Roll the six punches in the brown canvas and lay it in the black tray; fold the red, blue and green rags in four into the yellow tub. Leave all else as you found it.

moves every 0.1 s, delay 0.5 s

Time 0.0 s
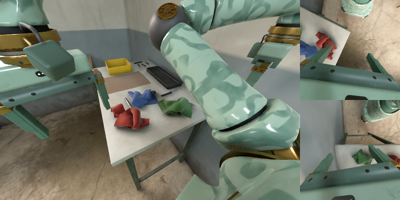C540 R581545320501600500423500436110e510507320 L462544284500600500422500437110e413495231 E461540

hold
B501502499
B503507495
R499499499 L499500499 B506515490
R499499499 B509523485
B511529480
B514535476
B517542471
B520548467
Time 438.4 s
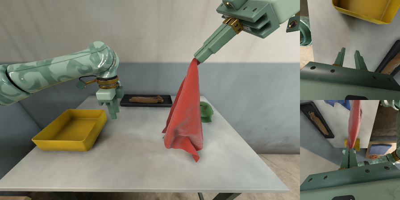C532 R525511312443580520500525403002e609510271 L464569329500600500501500600030e405528290 E500532

hold
hold
hold
hold
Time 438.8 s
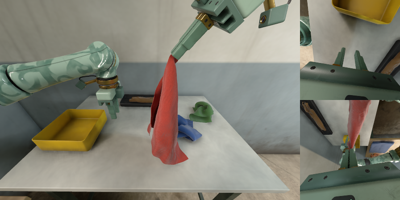C532 R513510312443580521500525403002e600505275 L464569329500600500501500600030e405528290 E500532

hold
hold
hold
hold
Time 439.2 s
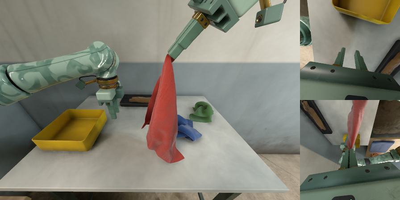C532 R512509312443579521500525403002e599505276 L464569329500600500501500600030e405528290 E500532

hold
hold
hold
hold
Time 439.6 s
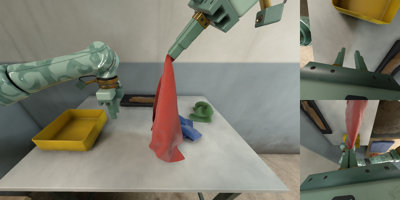C532 R512509312443580521500525403002e599505276 L464569329500600500500500600030e405528290 E500532

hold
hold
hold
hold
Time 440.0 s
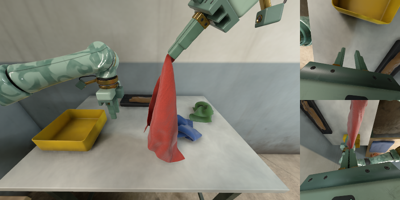C532 R512509312443580521500525403002e599505276 L464569329500600500500500600030e405528290 E500532

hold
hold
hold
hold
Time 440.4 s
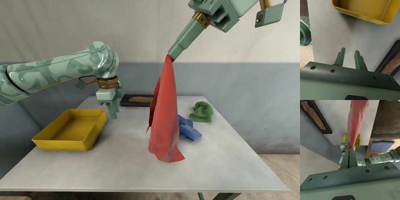C532 R512509312443580521500525403002e599505276 L464569329500600500500500600030e405528290 E500532

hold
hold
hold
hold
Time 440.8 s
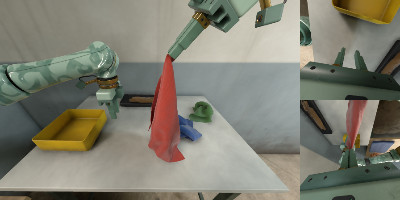C532 R512509312443580521500525403002e599505276 L464569329500600500500500600030e405528290 E500532

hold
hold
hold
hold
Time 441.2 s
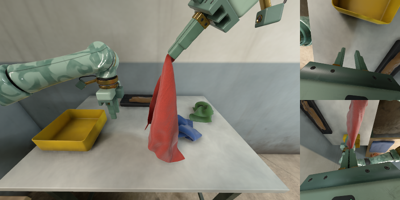C532 R512509312443580521500525403002e599505276 L464569329500600500501500600030e405528290 E500532

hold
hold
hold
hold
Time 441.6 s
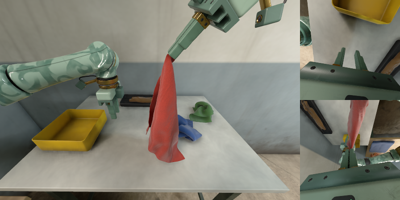C532 R512509312443580521500525403002e599505276 L464569329500600500501500600030e405528290 E500532

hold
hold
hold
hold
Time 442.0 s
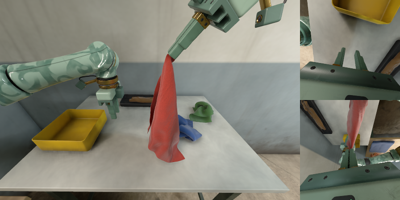C532 R512509312443580521500525403002e599505276 L464569329500600500500500600030e405528290 E500532

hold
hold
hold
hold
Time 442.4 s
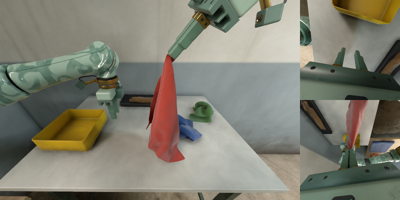C532 R512509312443580521500525403002e599505276 L464569329500600500500500600030e405528290 E500532

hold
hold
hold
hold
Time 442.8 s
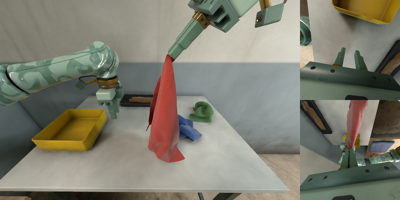C532 R512509312443580521500525403002e599505276 L464569329500600500501500600030e405528290 E500532

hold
L502500499501500498500
L503500498501500496503
L504501496501501492500
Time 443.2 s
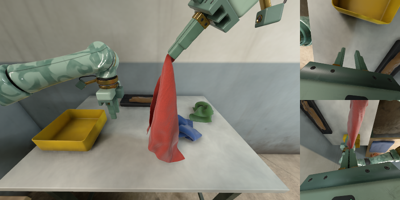C532 R512509312443580521500525403002e599505276 L464569329500600500501500600030e405528290 E500532

L506502494502501489500
L508503493502501487500
L509502493502501485500
L509502493503501484500
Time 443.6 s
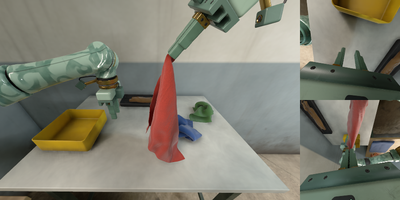C532 R512509312443579521500525403002e599505276 L465569329502600501500499600030e405528290 E500532

L509502492503502484504
L509502492503502484500
L509501493502501484500
L508501492502501484500
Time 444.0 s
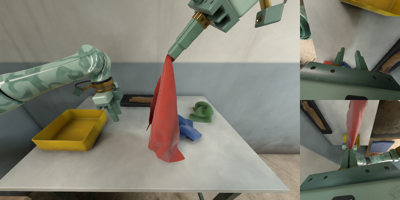C532 R512509312443579521500525403002e599505276 L468570327518598503502497600033e399534288 E500532

L508501492502501484504
L508501492503501484500
L509501493503502484500
L509500492503502484500
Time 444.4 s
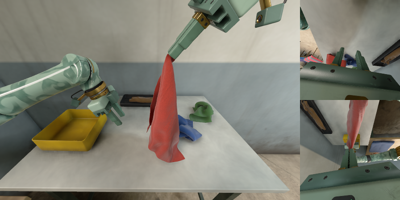C532 R512509312443579521500525403002e599505276 L472571324541591506503492600037e392543284 E500532

L508500492502501485503
L506500493502501486500
L506500494502501487500
L505500495502501490500
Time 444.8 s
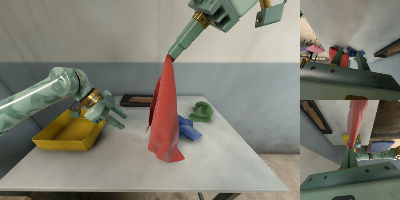C532 R512509312443579521500525403002e599505276 L475571321562578509502488599041e386552278 E500532

L503499496501501494500
hold
L501500499500500499500
hold
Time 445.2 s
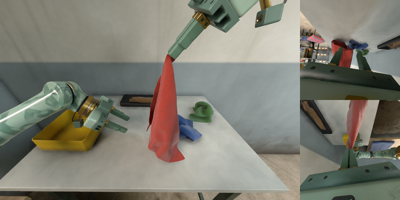C532 R512509312443579521500525403002e599505276 L478571318577563510501484599044e382561272 E500532

hold
hold
hold
hold
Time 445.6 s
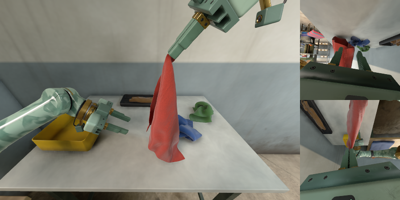C532 R512509312443580521500525403002e599505276 L479571317582557510500483598044e381565270 E500532

L500499499500499500500
L501499498500498499500
L502499497500496497500
L503499497499495496500
L504499496499494495500
L504498496500493495500
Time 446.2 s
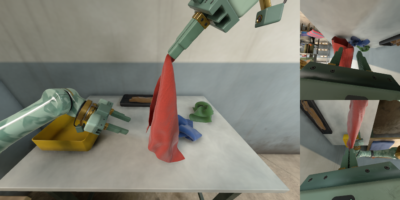C532 R512509312443580521500525403002e599505276 L480571317582557510500483598044e381565269 E500532

L504498496500492495500
L504498496499492495500
L504499496499492494500
L504498496499492494500
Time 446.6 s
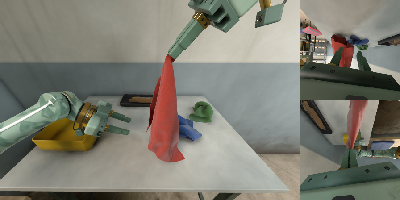C532 R512509312443580521500525403002e599505276 L481571316584553515493484598044e380566268 E500532

L504498495499492494500
L504498495500492495500
L504499496500492495500
L504499496499492495500
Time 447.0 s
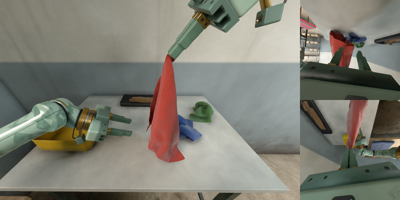C532 R512509312443580521500525403002e599505276 L482571314585547524481486597044e378567264 E500532

L504499496499493494500
L504498496499493494500
L504499496499492495500
L504499495499492495500
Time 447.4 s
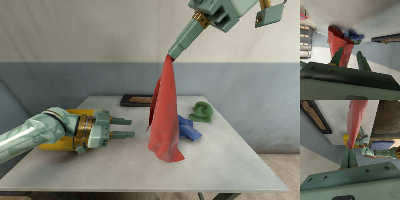C532 R512509312443580521500525403002e599505276 L484570313585540534468489594044e376569261 E500532

L504499496500492495500
L504499497500492495503
L507500500499494495500
L510502503499495496500
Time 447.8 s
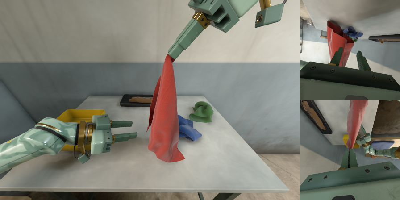C532 R512509312443580521500525403002e599505276 L486570311584534543457493590044e376572259 E500532

L515504507
L518505510
L518505511501499500500
L516505510
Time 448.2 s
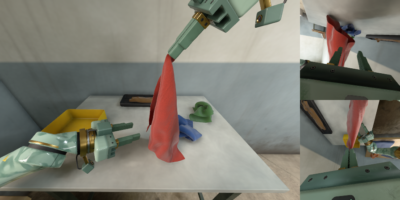C532 R512509312443580521500525403002e599505276 L487570310581528552446498584047e379578258 E500532

L511504507
L498500501
hold
L499500500
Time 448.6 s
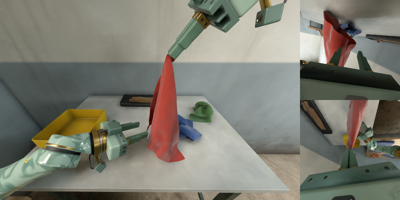C532 R512509312443580521500525403002e599505276 L494571314580526555443500582047e386585262 E500532

hold
hold
L499500501
Le497494502
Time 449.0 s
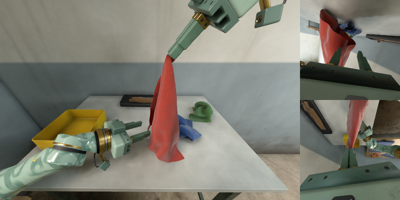C532 R512509312443579521500525403002e599505276 L495572315579526555443499582047e388587264 E500532

hold
Le495492502
L500499498
hold
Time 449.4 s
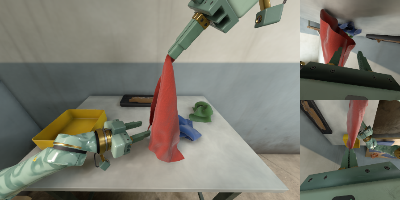C532 R512509312443579521500525403002e599505277 L495572315579526555443499582047e388587264 E500532

hold
hold
hold
hold
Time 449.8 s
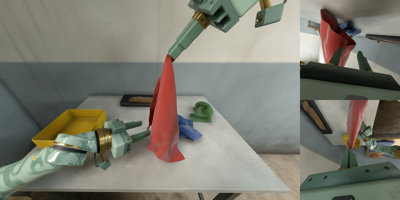C532 R512509312443580521500525403002e599505276 L495572315579526555443500582047e388585265 E500532

hold
hold
hold
hold
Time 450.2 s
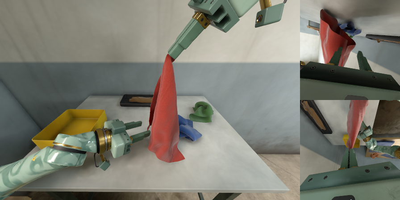C532 R512509312443580521500525403002e599505276 L495572315579526555443500582047e387584265 E500532

hold
hold
hold
hold
hold
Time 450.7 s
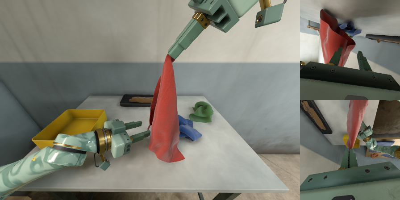C532 R512509312443580521500525403002e599505276 L495572315579526555443500582047e387584265 E500532

hold
Le494488504
Le488473508
Le487466509
Le489465509
Le491467508
Le493468507
Le495468507
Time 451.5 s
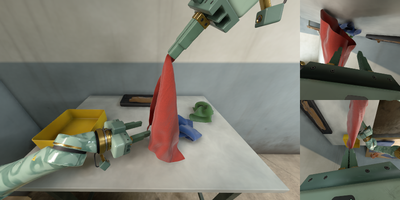C532 R512509312443580521500525403002e599505276 L495572315579526555443500582047e386583265 E500532

L499499500e497468506
Le499470506
L500499499500500500500e500471506
Le502470506
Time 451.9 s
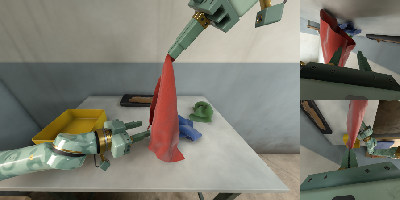C532 R512509312443580521500525403002e599505276 L495572315579525555443500582047e382568269 E500532

Le503472505
hold
hold
hold
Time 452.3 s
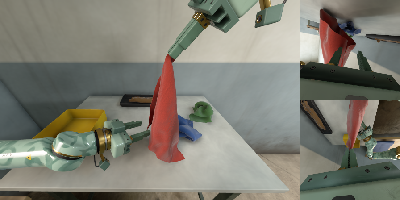C532 R512509312443580521500525403002e599505276 L495572315579525555443500582047e380555272 E500532

L500499500
hold
R500499499
hold
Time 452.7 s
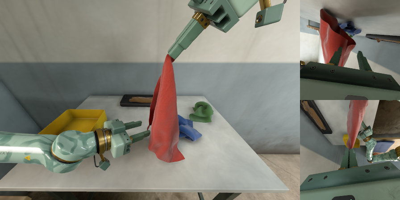C532 R512509312443579521500525403002e599505276 L495572315579525555443500582047e381545274 E500532

L502500501
L506502503
L508503504e509498509
L509503504e509498509
L506502503e506500506
Le503501503
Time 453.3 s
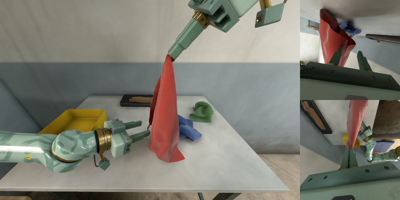C532 R512509312443580521500525403002e599505276 L495572315579526555443500582047e381545274 E500532

L500499500
hold
hold
hold
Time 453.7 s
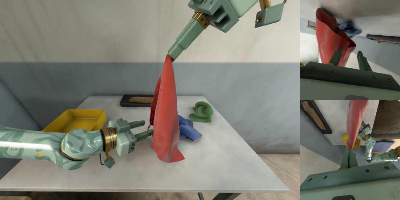C532 R512509312443580521500525403002e599505276 L499573317579526555443500582047e384545277 E500532

hold
hold
hold
L500500499500500500487
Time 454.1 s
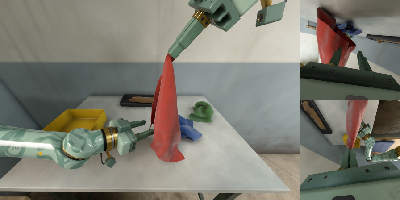C532 R512509312443580521500525403002e599505276 L499573317579526555443500582047e385545278 E500532

hold
hold
hold
L500499500500500500488
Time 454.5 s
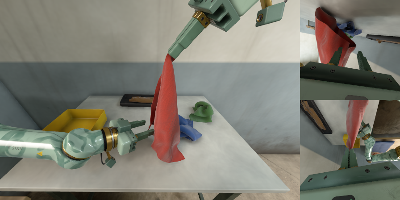C532 R512509312443580521500525403002e599505276 L499573317579526555443500582047e385545278 E500532

hold
hold
hold
L500500499500500500488
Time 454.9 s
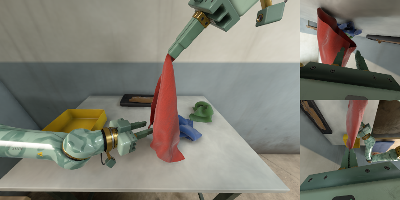C532 R512509312443580521500525403002e599505276 L499573317579526555443500582034e385545278 E500532

hold
L500499499
hold
L500499499500500500495
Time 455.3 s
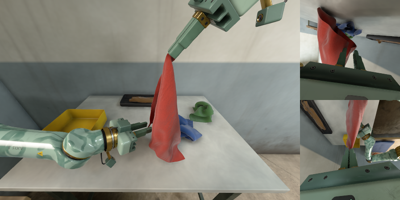C532 R512509312443580521500525403002e599505276 L499573317579526555443500582022e385545278 E500532

L500500499500500500495
hold
hold
L500499500
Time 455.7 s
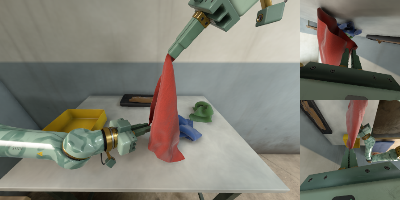C532 R512509312443580521500525403002e599505276 L499573317579526555443500582009e385545278 E500532

hold
hold
hold
hold
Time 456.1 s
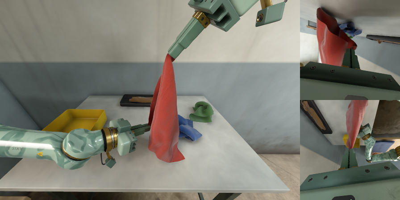C532 R512509312443580521500525403002e599505276 L499573317579526555443500582002e385545278 E500532

hold
hold
hold
hold
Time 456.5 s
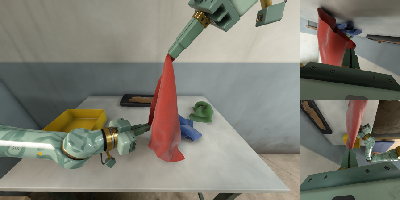C532 R512509312443580521500525403002e599505276 L499573317579526555443500582002e385545278 E500532

hold
hold
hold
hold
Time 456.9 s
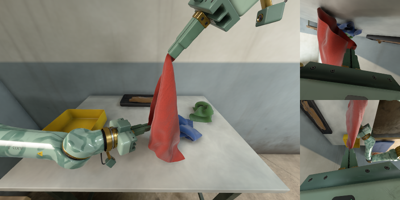C532 R512509312443580521500525403002e599505276 L499573317579526555443500582002e385545278 E500532

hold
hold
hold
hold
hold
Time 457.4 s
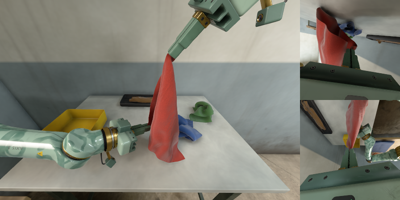C532 R512509312443580521500525403002e599505276 L499573317579526555443500582002e385545278 E500532

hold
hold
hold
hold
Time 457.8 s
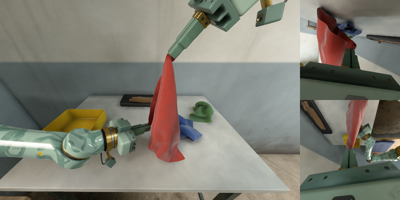C532 R512509312443580521500525403002e599505276 L499573317579526555443500582002e385545278 E500532

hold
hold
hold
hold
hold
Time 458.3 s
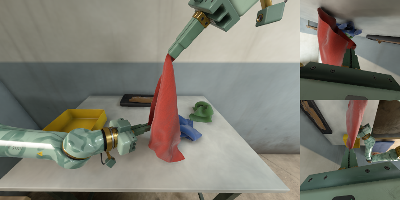C532 R512509312443580521500525403002e599505276 L499573317579526555443500582002e385545278 E500532

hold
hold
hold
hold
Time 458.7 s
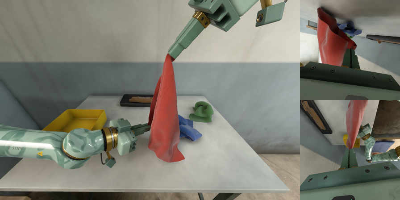C532 R512509312443580521500525403002e599505276 L499573317579526555443500582002e385545278 E500532

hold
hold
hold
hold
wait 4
